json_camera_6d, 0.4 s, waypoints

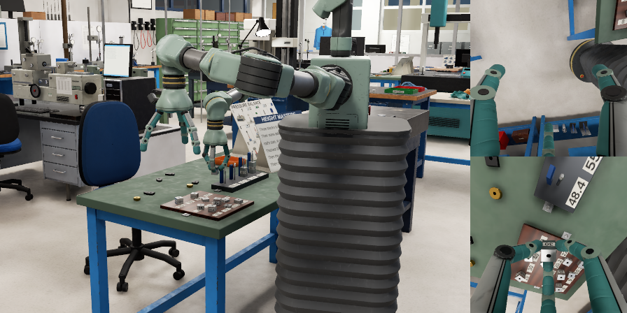R -76 42 2051, -1 98 22, 77 15 -62, 24, tips 0 -20 146, 18 11 146, -18 9 146. L -157 -30 1422, -1 98 22, 22 -21 95, 142, tips 0 82 147, 71 -41 147, -71 -41 147. Base. Camera 582, 1 -98 -22
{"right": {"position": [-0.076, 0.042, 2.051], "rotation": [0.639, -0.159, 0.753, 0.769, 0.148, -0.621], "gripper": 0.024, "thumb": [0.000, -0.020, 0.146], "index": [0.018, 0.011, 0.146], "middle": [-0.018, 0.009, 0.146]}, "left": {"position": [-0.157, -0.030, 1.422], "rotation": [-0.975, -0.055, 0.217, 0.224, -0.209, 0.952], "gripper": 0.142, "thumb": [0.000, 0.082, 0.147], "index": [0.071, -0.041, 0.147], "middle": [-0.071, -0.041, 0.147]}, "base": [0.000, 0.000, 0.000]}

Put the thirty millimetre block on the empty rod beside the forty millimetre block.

{"right": {"position": [-0.031, 0.005, 2.144], "rotation": [-0.019, -0.217, 0.976, 1.000, -0.001, 0.019], "gripper": 0.010, "thumb": [0.000, -0.012, 0.143], "index": [0.007, 0.004, 0.141], "middle": [-0.007, 0.004, 0.141]}, "left": {"position": [-0.157, -0.030, 1.422], "rotation": [-0.975, -0.055, 0.217, 0.224, -0.208, 0.952], "gripper": 0.142, "thumb": [0.000, 0.082, 0.147], "index": [0.071, -0.041, 0.147], "middle": [-0.071, -0.041, 0.147]}, "base": [0.000, 0.000, 0.000]}
